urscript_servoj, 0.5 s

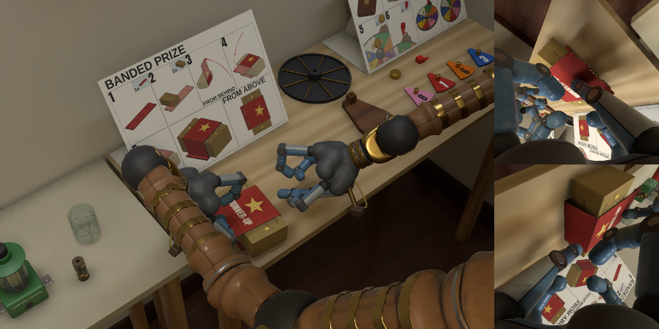R joints 61 52 -125 96 4 -18 68, 672 -78 63, 60 54 -59, 64 12 76, 15, tips 0 0 179, 34 0 132, 0 35 132, -35 0 132. L joints 19 35 -40 61 52 -91 -92, 722 75 80, -15 -48 -87, 26 83 -50, 15, tips 0 0 179, 34 0 132, 0 -35 132, -34 0 132. Torso joints 576. Camera 136 650 1157, 44 -50 -74, -76 -65 -2
servoj([1.0646, 0.9157, -2.1866, 1.6713, 0.0615, -0.3163, 1.1913]) # right
rq_move(235) # right
set_thumb([0.000, 0.000, 0.179]) # right
set_index([0.034, 0.000, 0.132]) # right
set_middle([0.000, 0.035, 0.132]) # right
set_ring([-0.035, 0.000, 0.132]) # right
servoj([0.3277, 0.6184, -0.7024, 1.0696, 0.9056, -1.5806, -1.5976]) # left
rq_move(236) # left
set_thumb([0.000, 0.000, 0.179]) # left
set_index([0.034, 0.000, 0.132]) # left
set_middle([0.000, -0.035, 0.132]) # left
set_ring([-0.034, 0.000, 0.132]) # left
set_torso([0.576])

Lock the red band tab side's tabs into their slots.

servoj([1.0601, 0.9135, -2.1837, 1.6683, 0.0627, -0.3178, 1.1914]) # right
set_thumb([0.000, -0.001, 0.179]) # right
set_middle([0.000, 0.034, 0.132]) # right
set_ring([-0.035, -0.001, 0.132]) # right
servoj([0.3268, 0.6192, -0.7020, 1.0660, 0.9058, -1.5786, -1.5998]) # left
rq_move(233) # left
set_thumb([0.000, 0.001, 0.179]) # left
set_middle([0.000, -0.035, 0.133]) # left
